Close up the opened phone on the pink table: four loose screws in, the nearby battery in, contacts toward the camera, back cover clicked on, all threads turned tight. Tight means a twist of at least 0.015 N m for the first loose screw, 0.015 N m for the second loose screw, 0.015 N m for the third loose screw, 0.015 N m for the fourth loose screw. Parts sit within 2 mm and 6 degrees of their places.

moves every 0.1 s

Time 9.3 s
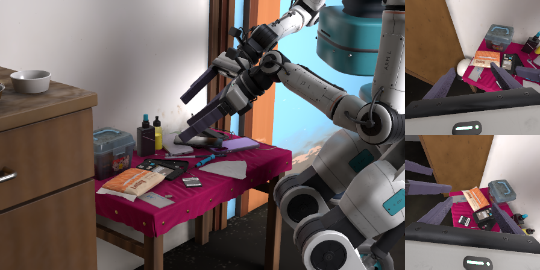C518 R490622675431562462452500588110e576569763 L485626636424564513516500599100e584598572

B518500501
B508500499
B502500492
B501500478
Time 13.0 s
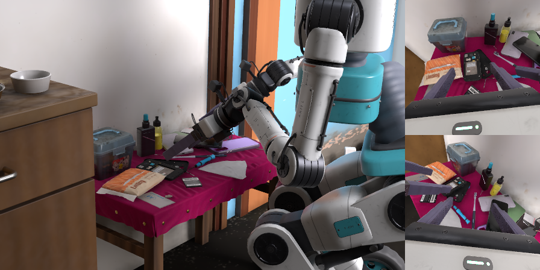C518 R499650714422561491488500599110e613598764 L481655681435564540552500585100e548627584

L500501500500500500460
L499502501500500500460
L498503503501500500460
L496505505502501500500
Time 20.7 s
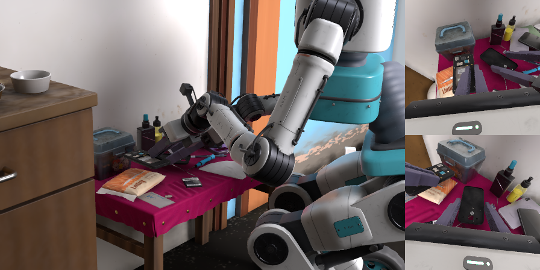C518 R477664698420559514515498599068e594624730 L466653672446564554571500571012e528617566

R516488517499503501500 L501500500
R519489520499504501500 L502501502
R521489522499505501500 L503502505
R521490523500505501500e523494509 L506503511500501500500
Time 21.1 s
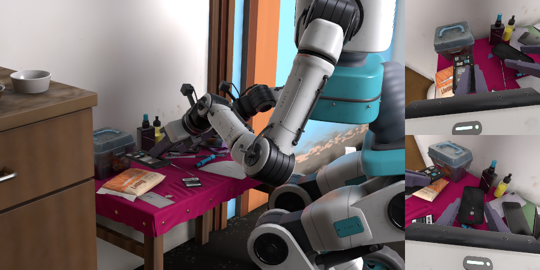C518 R485659706420558517521500598068e602621735 L467654673446564554571500571012e529618566

R522491523500505500500 L510505517500502500500
R523493522500505500500 L514507523500502501500e507509519
R523496522500504500500 L516509527500502501500e509510522
R523498522500504500500 L516511527500503500500e508508521
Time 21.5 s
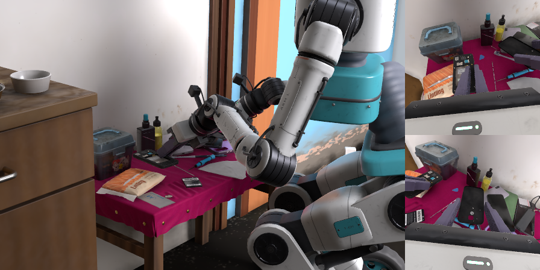C518 R495656716422558522527500596068e612617741 L472657683447564556573500569012e531621574

R523498522500504500500 L514513524
R521499520501504500500 L512515519500501500500
R518499516501503500500 L510516515500501500500
R513499511500503500500 L506516509
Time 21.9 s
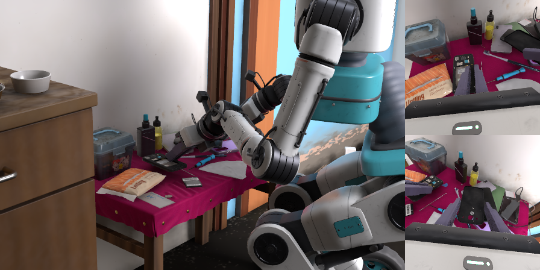C518 R505655724423558526532500595068e621611746 L478664692449564557574500567012e534623582

R508500508 L503515505
R504500504 L502511503
L501508501
L500505500
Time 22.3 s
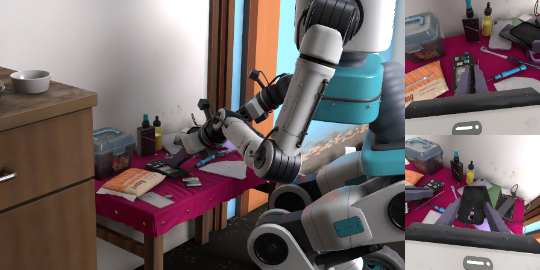C518 R507655726423558527534500594068e623610747 L478669693449564557574500567012e536624583

L500503500500500500512
hold
hold
hold
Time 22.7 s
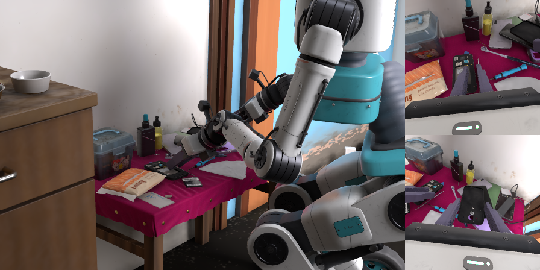C518 R507655726423558527534500594068e623610747 L478670693449564557574500567024e536624583

hold
hold
L501497498
L503492497500500500536
L504485497503501502500
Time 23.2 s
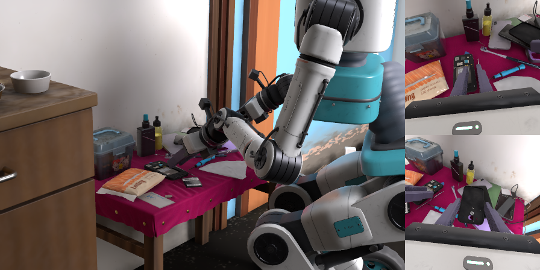C518 R507655726423558527534500594068e623610747 L479667692449564558575500567024e536624582

L504481496506502504500
L502482498511504507500
L500485500515506510500
L501488502517510513500
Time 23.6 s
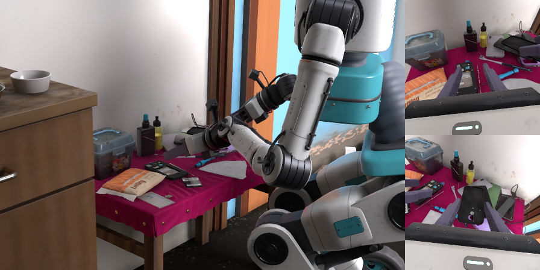C518 R507655726423558527534500594068e623610747 L480660692447546571579498561060e539623574

L502490502517515514500
L504492502513520514500
L505492502509523513500
L506493502505525511500
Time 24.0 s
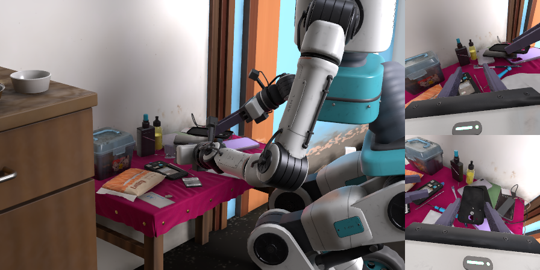C518 R507655726423558527534500594068e623610747 L482657693466522591594507534060e536620566

L507496501500526509500
L507497499496527507500
L507498498493527506500
L507500497490526504500
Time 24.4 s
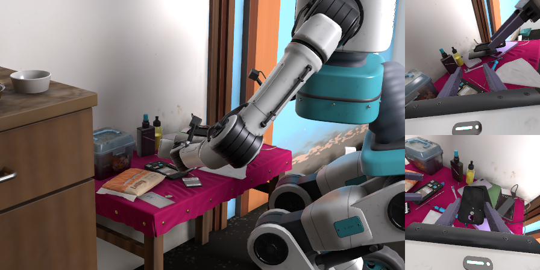C518 R507655726423558527534500594068e623610747 L485655692501526596598518494060e512606564

L507501496486525502500
L505502495483523501500
L505502495481522500500e459450532
L505502494480519499500e466453537
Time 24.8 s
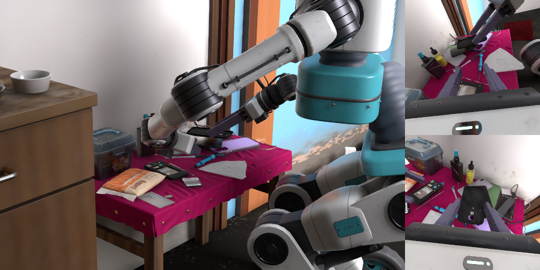C518 R507655726423558527534500594068e623610747 L488656690532549581590512457060e492586574

L503502494480516499500
L501502495483511499500
L500501497489507500500
L501500498495504500500
